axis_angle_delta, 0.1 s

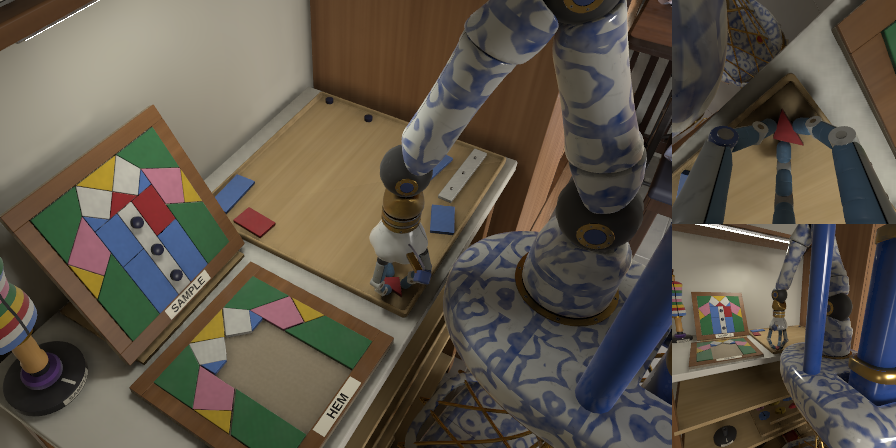R 292 143 21, 0 0 -100, 86 50 0, 23, tips 0 -19 146, 17 10 147, -17 10 147. Base. Camera -59 680 845, 46 -51 -73, -75 -66 -1

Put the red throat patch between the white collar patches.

position: -0.1 0.0 -0.1; rotation: -0.07 0.84 -0.54 0.1; gripper: 0.7; thumb: 0.0 0.5 -0.2; index: -0.7 -0.4 -0.4; middle: 0.8 -0.4 -0.4
base: 0.0 0.0 0.0
